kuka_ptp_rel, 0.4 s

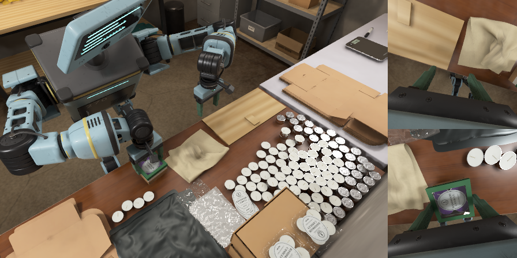R joints 141 15 -96 96 -78 86 -107, 504 -16 56, 0 -1 -100, 12 -99 1, 90. L joints 151 60 -96 117 107 -98 64, 463 286 122, -1 0 -100, 11 -99 0, 76. Torso joints 225. Base. Camera 988 -159 789, -53 38 -76, 60 80 -2

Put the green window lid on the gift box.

R: PTP_REL {A1 -1.02, A2 0.02, A3 -0.58, A4 0.35, A5 -1.09, A6 -0.82, A7 0.29}
R: GRIP(88.3)
